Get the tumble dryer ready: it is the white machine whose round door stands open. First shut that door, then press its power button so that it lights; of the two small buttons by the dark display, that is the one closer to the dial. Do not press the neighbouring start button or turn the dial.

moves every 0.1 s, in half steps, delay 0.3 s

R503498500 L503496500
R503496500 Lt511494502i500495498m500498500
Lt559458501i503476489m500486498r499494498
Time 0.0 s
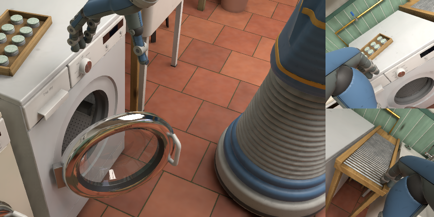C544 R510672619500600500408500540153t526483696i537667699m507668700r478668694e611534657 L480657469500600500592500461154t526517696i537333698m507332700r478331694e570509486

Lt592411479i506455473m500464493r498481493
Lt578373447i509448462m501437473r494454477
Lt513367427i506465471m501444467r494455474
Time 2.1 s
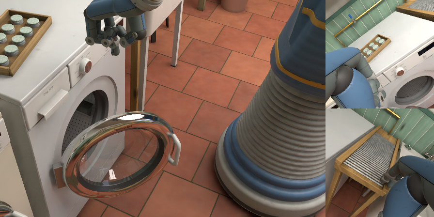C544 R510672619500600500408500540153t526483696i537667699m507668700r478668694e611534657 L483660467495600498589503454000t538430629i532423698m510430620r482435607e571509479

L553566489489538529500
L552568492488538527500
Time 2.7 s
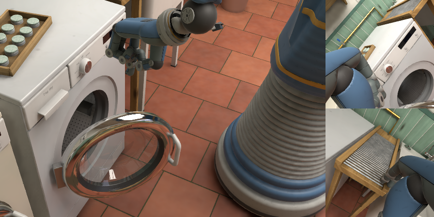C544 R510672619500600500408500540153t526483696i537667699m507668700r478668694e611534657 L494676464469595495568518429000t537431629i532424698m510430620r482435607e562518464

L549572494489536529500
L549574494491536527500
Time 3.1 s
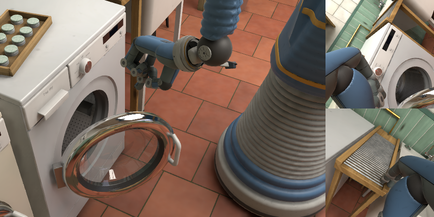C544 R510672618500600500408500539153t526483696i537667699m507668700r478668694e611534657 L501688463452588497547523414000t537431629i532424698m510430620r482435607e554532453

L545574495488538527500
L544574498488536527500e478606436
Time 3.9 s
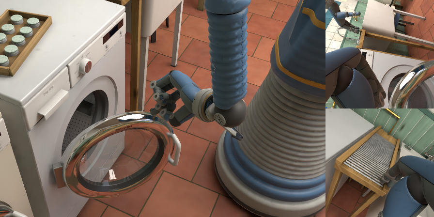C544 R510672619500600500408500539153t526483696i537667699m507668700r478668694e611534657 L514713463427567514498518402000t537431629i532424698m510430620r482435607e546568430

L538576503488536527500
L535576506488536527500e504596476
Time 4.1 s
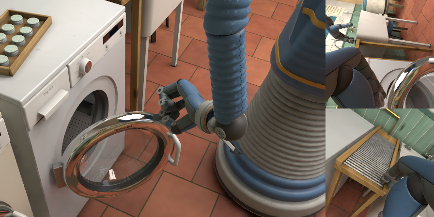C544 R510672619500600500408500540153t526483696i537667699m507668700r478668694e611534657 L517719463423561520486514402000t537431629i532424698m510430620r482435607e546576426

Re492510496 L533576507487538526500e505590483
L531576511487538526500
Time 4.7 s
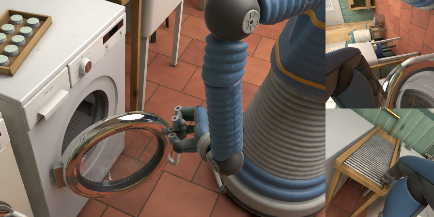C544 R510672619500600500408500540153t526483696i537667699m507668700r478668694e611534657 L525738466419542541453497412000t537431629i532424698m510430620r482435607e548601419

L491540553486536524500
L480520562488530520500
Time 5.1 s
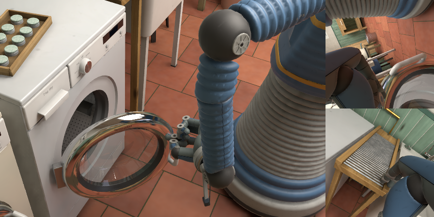C544 R510672619500600500408500540153t526483696i537667699m507668700r478668694e611534657 L527749472424532556437483424000t537431629i532424698m510430620r482435607e545612425

L474496574495500504500
L469496580497494500500i499498501
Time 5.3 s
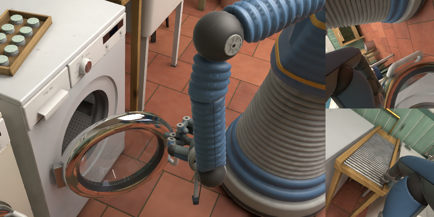C544 R510672619500600500408500540153t526483696i537667699m507668700r478668694e611534657 L525751478427529562432476431000t537431629i532424698m510430620r482435607e542613429

L461494587499490498500
L457494590499490498500
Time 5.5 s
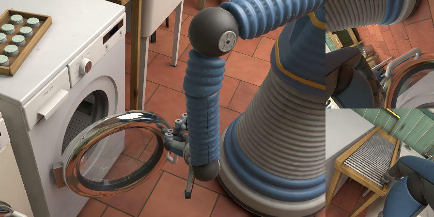C544 R510672619500600500408500540153t526483696i537667699m507668700r478668694e611534657 L523751483427528563431473433000t537431629i532424698m510430620r482435607e541612432

L452496591499490498500e481502538
L448496589500490500500i500501500
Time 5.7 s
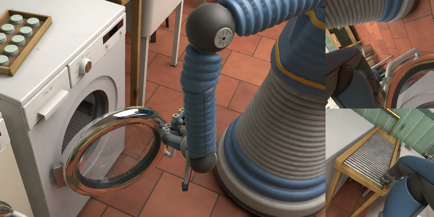C544 R510672619500600500408500540153t526483696i537667699m507668700r478668694e611534657 L520751490426528561433472431000t537430629i532423698m510430620r482435607e539612434

L444496587500490500500i500502500
L439496584500490500500i500501500
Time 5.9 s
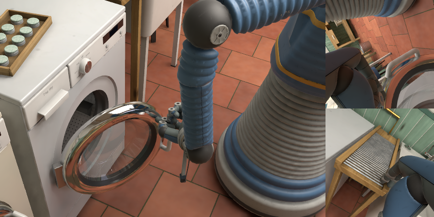C544 R510672619500600500408500540153t526483696i537667699m507668700r478668694e611534657 L516751498424528559435472429000t537430629i532423699m510430620r482435607e537611438

L435496582499490498500
L432494579499490498500i500502499
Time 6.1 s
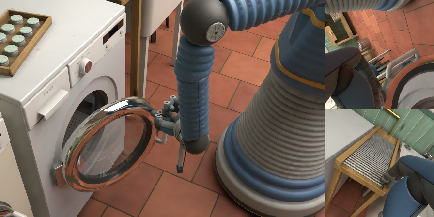C544 R510672619500600500408500540153t526483696i537667699m507668700r478668694e611534657 L511751505422528556438472427000t537430629i532422699m510430620r482435607e536612440

L431494574499490498500i500499500
L432494566500490500500i500499501e485508545
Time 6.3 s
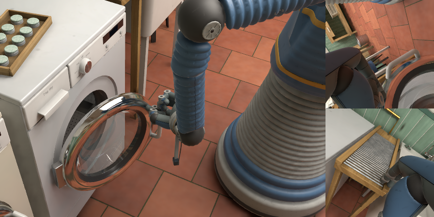C544 R510672619500600500408500540153t526483696i537667699m507668700r478668694e611534656 L505751512420528554440472425000t537430629i532424698m510430620r482435607e535612444

L436494558502492499500i500501500e488510537
L443496547500494500500i500500501
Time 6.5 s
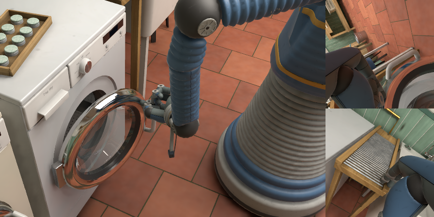C544 R510672619500600500408500540153t526483696i537667699m507668700r478668694e611533656 L499751519419528551442472424000t537430629i532425697m510430620r482435607e533612448

L449496538
L458496531
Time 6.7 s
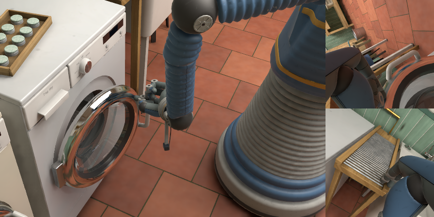C544 R510672619500600500408500540153t526483696i537667699m507668700r478668694e611533656 L493751524417528549444472422000t537430629i532423699m510430620r482435607e532612451

L463496524
L469496519
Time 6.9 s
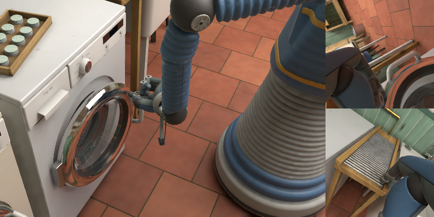C544 R510672619500600500408500540153t526483696i537667699m507668700r478668694e611533656 L488751528417528547446472421000t537430629i532423698m510430620r482435607e531612454

L469494519
L468494518
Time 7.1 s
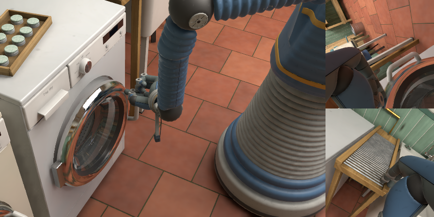C544 R510672619500600500408500540153t526483696i537667699m507668700r478668694e611533656 L485751531417529547446472421000t537430629i532423699m510430620r482435607e530612456

L465494517
L464494516
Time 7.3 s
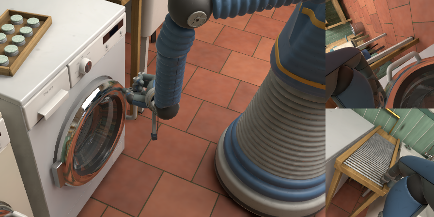C544 R510672618500600500408500540153t526483696i537667699m507668700r478668694e611533656 L483751532417529547445472421000t537430629i532423698m510430620r482435607e530612457

L466494514
R503498500 L471494512
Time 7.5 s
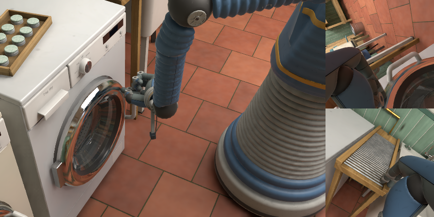C544 R511672618500600500408500539153t526483696i537667699m507668700r478668694e611534656 L482752533417529548445472421000t537430629i532424698m510430620r482435607e530612458

Li499498501
L475494510
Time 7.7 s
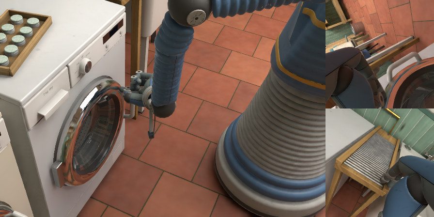C544 R510672619500600500408500540153t526483696i537667699m507668700r478668694e611534656 L480752534417529548445472421000t537430629i532424698m510430620r482435607e530613459

hold
Li499497501
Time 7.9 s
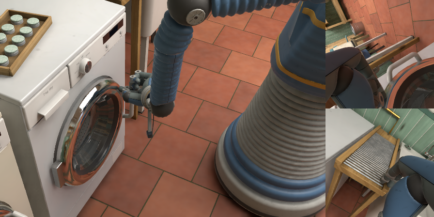C544 R510672619500600500408500540153t526483696i537667699m507668700r478668694e611534656 L480752534417529548445473421000t537430629i532424698m510430620r482435607e530613459

hold
L477490506
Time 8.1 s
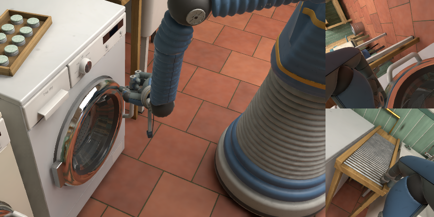C544 R511672618500600500408500540153t526483696i537667699m507668700r478668694e611534656 L480752534417529548445473421000t537430629i532425698m510430620r482435607e530613459

L493478501i499497501
L511460494
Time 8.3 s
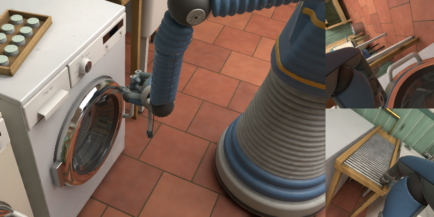C544 R510672618500600500408500540153t526483696i537667699m507668700r478668694e611534656 L480752534417529548445473421000t537430629i532425698m510430620r482435607e530613460

R504496502 L529432488i499498501e506450459
L544412481
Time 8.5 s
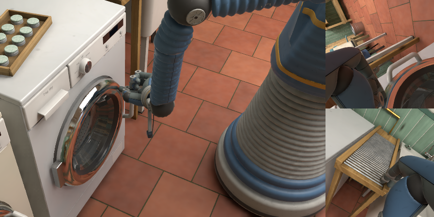C544 R510672618500600500408500540153t526483696i537667699m507668700r478668694e611534656 L480751534417529548445472421000t537430629i532423698m510430620r482435607e530612459

L547394478i500501500
L535382483i500501500
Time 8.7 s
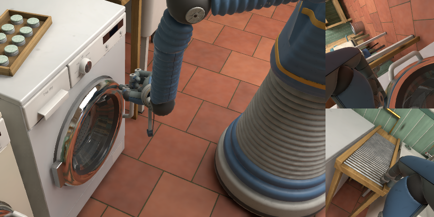C544 R510672619500600500408500540153t526483696i537667699m507668700r478668694e611534656 L481747534417529547446472421000t537430629i531421699m510430620r482435607e530608457

L520376490
L505376496i500501500e523400464
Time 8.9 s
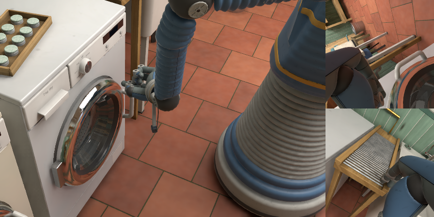C544 R510672619500600500408500540153t526483696i537667699m507668700r478668694e611533657 L485739531416529547446472421000t537430629i531422699m510430620r482435607e531600451

R501498504 L487380506e523404474
L474388513e520416487
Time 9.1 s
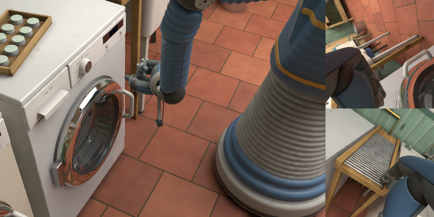C544 R511672618500600500408500539153t526483696i537667699m507668700r478668694e611533656 L487729530416529547446472421000t537430629i532422699m510430620r482435607e533591447

L462404517e514432499
L453424522
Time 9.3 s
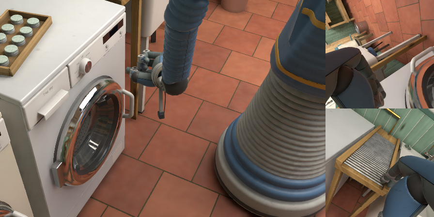C544 R510672618500600500408500539153t526483696i537667699m507668700r478668694e611534656 L487719530417529547446472421000t537430629i532423699m510430620r482435607e535582444

L449448522
L449468522
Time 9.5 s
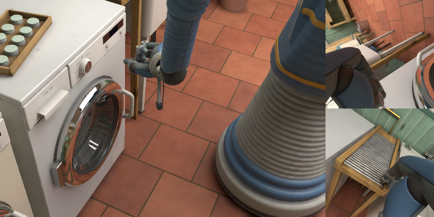C544 R510672619500600500408500539153t526483696i537667699m507668700r478668694e611534657 L484710531417529547445472421000t537430629i532423699m510430620r482435607e537575443

L453482522
L456490519
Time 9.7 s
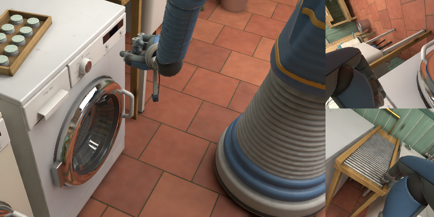C544 R510672619500600500408500540153t526483696i537667699m507668700r478668694e611534657 L480706533417529547445472421000t537430629i532423699m510430620r482435607e537571444

L465494517
L471494515
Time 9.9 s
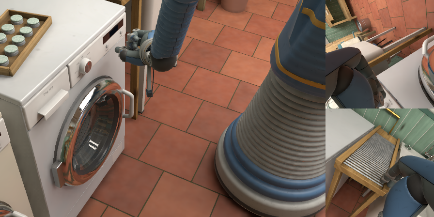C544 R510672619500600500408500540153t526483696i537667699m507668700r478668694e611534656 L475704535417529547445472421000t537430629i532423699m510430620r482435607e537570447

L480496510
L485496507i500502500
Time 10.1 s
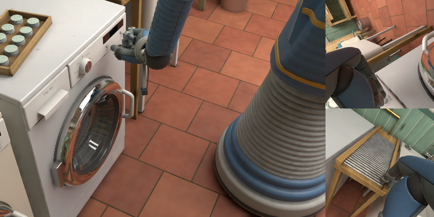C544 R510672619500600500408500540153t526483696i537667699m507668700r478668694e611533656 L472704536417529547445472421000t537430629i532423699m510430620r482435607e536570449

hold
L494496502i500501500
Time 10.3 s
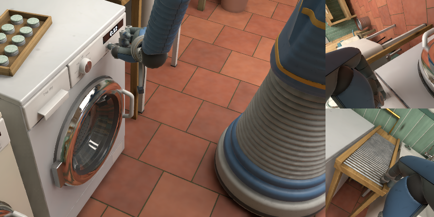C544 R510672619500600500408500540153t526483696i537667699m507668700r478668694e611533656 L470704537417529548445472421000t537430629i532423698m510430620r482435607e535571450

L517496492i500499500
R503498500 L545496480i500499500
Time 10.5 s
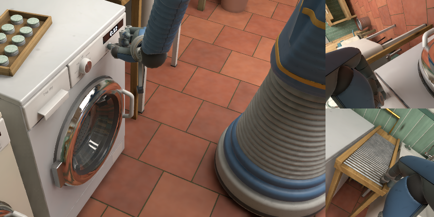C544 R511672619500600500408500539153t526483696i537667699m507668700r478668694e611533656 L470704537417529548445472421000t537430629i532424698m510430620r482435607e535571450

L581496467i500502500e518500455
L606496457i500501500e524500440
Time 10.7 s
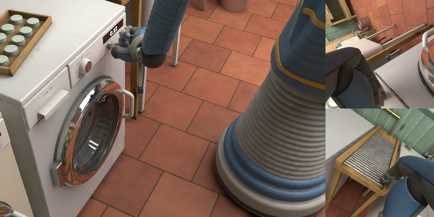C544 R510672619500600500408500540153t526483696i537667699m507668700r478668694e611534656 L470704537417529547445472421000t537430629i532423698m510430620r482435607e535571450

R504494499 L614494454i500501500
L609496455
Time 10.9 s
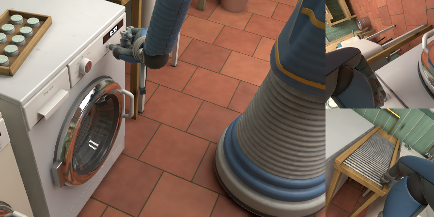C544 R510672619500600500408500540153t526483696i537667699m507668700r478668694e611534657 L475704535417529547446472421000t537430629i532422699m510430620r482435607e537570447

L591496464
L569498474
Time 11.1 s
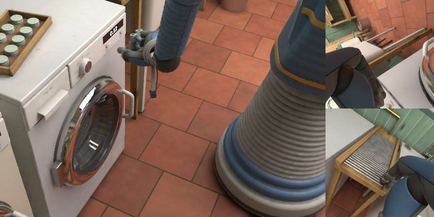C544 R511672618500600500408500539153t526483696i537667699m507668700r478668694e611533656 L485704531416528547446472421000t537430629i532423698m510430620r482435607e540569440

L540496486
L521496494
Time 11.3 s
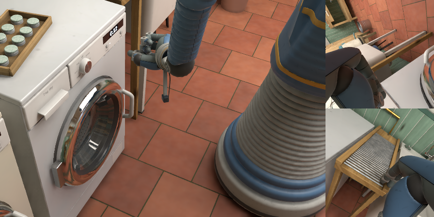C544 R510672618500600500408500539153t526483696i537667699m507668700r478668694e611533656 L493704527416528547446472421000t537430629i532423698m510430620r482435607e542569436

hold
hold
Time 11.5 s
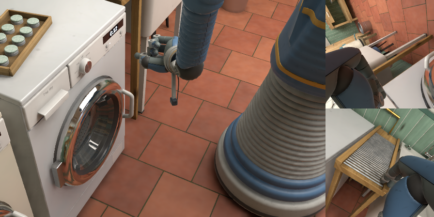C544 R510672619500600500408500540153t526483696i537667699m507668700r478668694e611533657 L497704525416528547446472421000t537430629i532423698m510430620r482435607e543569434

hold
hold
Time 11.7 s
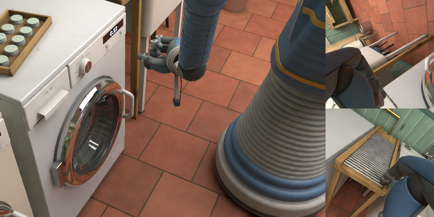C544 R510672619500600500408500540153t526483696i537667699m507668700r478668694e611533657 L498704525416528547446472421000t537430629i532423698m510430620r482435607e543569434

hold
hold
L504494502
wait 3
